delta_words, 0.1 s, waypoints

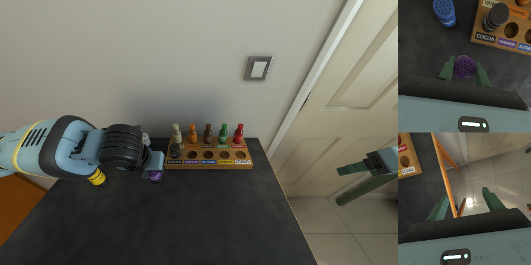R 427 312 193, -1 94 34, 100 1 0, 79. L -156 396 251, -1 94 34, 100 1 0, 43. Base. Head 0 42. Camera 1352, 0 67 74, 100 0 0

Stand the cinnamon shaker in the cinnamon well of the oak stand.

R left 1 away 1 tipright 1 L right 11 up 6 away 4 tipaway 0 close 4 B501500500 E504499
